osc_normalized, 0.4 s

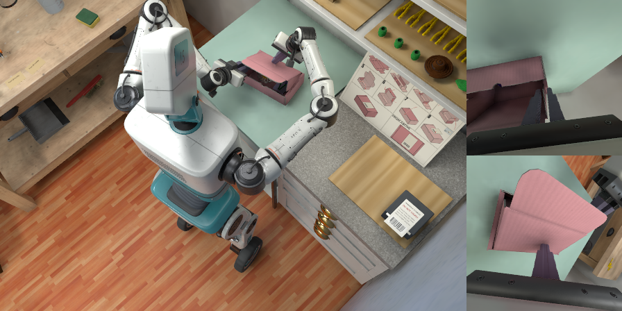R 573 21 117, 0 47 -88, -17 87 47, 0. L 509 115 92, 81 0 -59, 3 100 3, 16. Base. Camera -258 -545 1530, 26 30 -92, 58 -81 -10

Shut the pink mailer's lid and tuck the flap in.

[0.000, 0.000, 0.000, 0.000, 0.000, 0.000, 1.00, -0.245, 0.005, 0.053, -0.003, 0.184, -0.003, 0.71, 0.000, 0.000, 0.000]
